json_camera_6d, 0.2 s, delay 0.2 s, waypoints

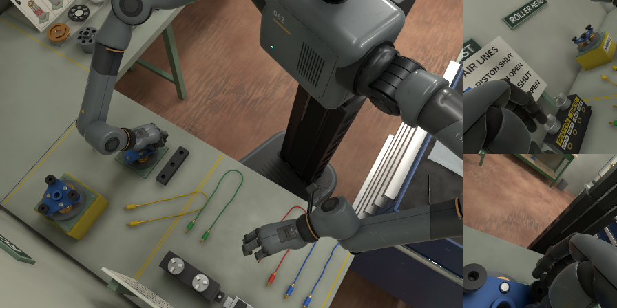R -253 -30 1195, 1 40 91, 82 -53 22, 35, tips 17 21 124, 26 72 125, 6 72 124, -13 40 67. L 68 226 940, -33 52 79, 91 -5 42, 36, tips 17 -21 124, 26 -73 125, 6 -73 125, -13 -40 67. Camera 2023, -1 -40 -92
{"right": {"position": [-0.253, -0.030, 1.195], "rotation": [-0.578, -0.743, 0.337, 0.816, -0.533, 0.224], "gripper": 0.035, "thumb": [0.017, 0.021, 0.124], "index": [0.026, 0.072, 0.125], "middle": [0.006, 0.072, 0.124], "ring": [-0.013, 0.040, 0.067]}, "left": {"position": [0.068, 0.226, 0.940], "rotation": [-0.258, -0.854, 0.451, 0.907, -0.054, 0.417], "gripper": 0.036, "thumb": [0.017, -0.021, 0.124], "index": [0.026, -0.073, 0.125], "middle": [0.006, -0.073, 0.125], "ring": [-0.013, -0.040, 0.067]}}

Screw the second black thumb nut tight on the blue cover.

{"right": {"position": [-0.254, -0.029, 1.194], "rotation": [-0.963, -0.241, 0.119, 0.269, -0.884, 0.383], "gripper": 0.021, "thumb": [0.017, 0.028, 0.124], "index": [0.025, 0.066, 0.125], "middle": [0.006, 0.067, 0.124], "ring": [-0.013, 0.040, 0.066]}, "left": {"position": [0.067, 0.226, 0.940], "rotation": [-0.257, -0.855, 0.451, 0.907, -0.053, 0.417], "gripper": 0.035, "thumb": [0.017, -0.021, 0.124], "index": [0.026, -0.072, 0.124], "middle": [0.006, -0.072, 0.124], "ring": [-0.013, -0.041, 0.066]}}
